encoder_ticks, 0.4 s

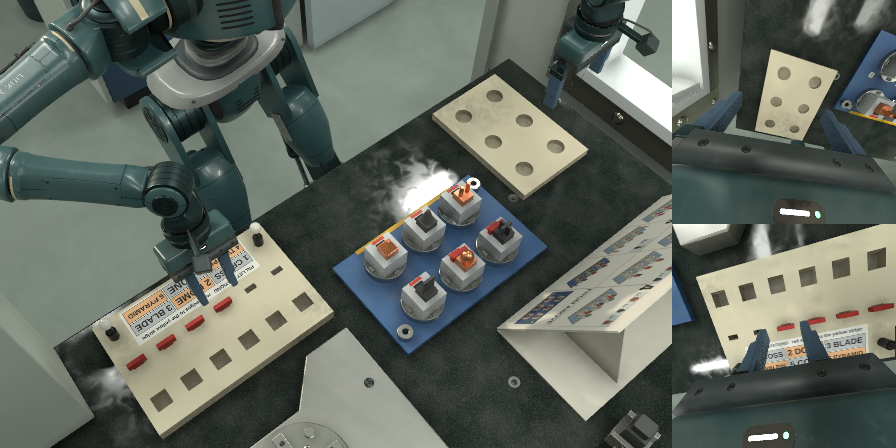R joints 84 86 -95 129 -111 72 -127, 379 -357 95, 29 -4 -96, -13 -99 1, 44. L joints 99 43 -96 71 96 -92 24, 562 302 184, 0 0 -100, -8 -100 0, 110. Torso joints 420. Base. Camera 887 -568 1085, -39 36 -85, 71 71 -2
3009,3030,965,3515,787,2864,608,44,3173,2534,953,2857,3141,1000,2318,110,420,0,0,2048

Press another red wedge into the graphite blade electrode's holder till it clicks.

2997,3024,958,3510,774,2852,615,44,3173,2534,953,2856,3141,1000,2318,110,420,0,0,2048
